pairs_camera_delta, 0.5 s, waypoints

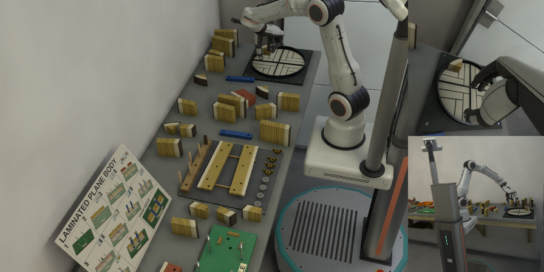R 297 -400 2140, 9 71 70, 65 -57 50, 59, tips 21 26 177, 34 106 178, 9 107 177, -14 57 94, -30 56 85. Base. Camera 2164, -9 -73 -68

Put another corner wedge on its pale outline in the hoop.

position x=-26 y=+135 z=-111 rotation rx=-1.2 ry=+4.5 rz=+3.9 grip=+1 thumb thumb_x=+0 thumb_y=-1 thumb_z=+0 index index_x=+0 index_y=+0 index_z=-1 middle middle_x=+0 middle_y=+0 middle_z=+0 ring ring_x=+0 ring_y=+0 ring_z=+0 little little_x=+0 little_y=+0 little_z=-1 | base forward=+0 left=+0 turn_left=+0.0
